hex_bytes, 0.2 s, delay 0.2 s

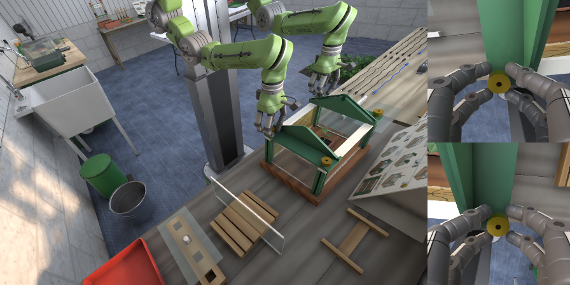R 120 457 523, 0 100 0, -72 0 -69, 16, tips 18 -16 147, 18 16 147, -18 16 147, -18 -16 147. L 357 457 706, 0 100 0, -86 0 -50, 14, tips 19 14 146, 18 -16 146, -18 -14 147, -18 16 146. Base. Camera 661, -11 68 73, 99 17 0

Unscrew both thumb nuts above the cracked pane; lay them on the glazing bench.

8017FF7F98037FACDBE568008008008008008008008008008008008008008008008037FBCDAE4E800800800800800800800800800800800800800800800
